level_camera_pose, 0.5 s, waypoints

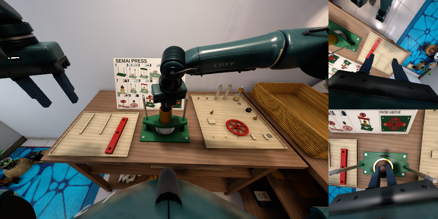R 8 294 346, -7 94 33, 97 -1 24, 16. L -264 166 222, -1 100 1, -96 0 -28, 51. Base. Head 2 42. Camera 466, 0 67 74, 100 0 0
R502573337493594533597499524016 L434541305499600501404500472051 B500500500 E500500

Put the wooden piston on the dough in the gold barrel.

R501573336493594533597499524012
